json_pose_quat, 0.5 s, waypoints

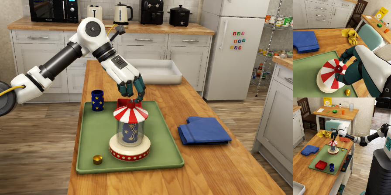R 520 -487 211, 25 6 -97, 24 -97 0, 37, tips 15 21 124, 23 72 126, 6 73 125, -10 40 66, -21 39 59. Base. Camera 83 -1068 535, 59 69 -41, 77 -63 6
{"arm": {"position": [0.520, -0.487, 0.211], "rotation": [0.017, -0.984, -0.121, -0.131], "gripper": 0.037, "thumb": [0.015, 0.021, 0.124], "index": [0.023, 0.072, 0.126], "middle": [0.006, 0.073, 0.125], "ring": [-0.010, 0.040, 0.066], "little": [-0.021, 0.039, 0.059]}, "base": [0.000, 0.000, 0.000]}

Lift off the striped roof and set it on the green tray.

{"arm": {"position": [0.519, -0.488, 0.198], "gripper": 0.032, "thumb": [0.015, 0.026, 0.124], "index": [0.023, 0.067, 0.126], "middle": [0.006, 0.068, 0.125]}}
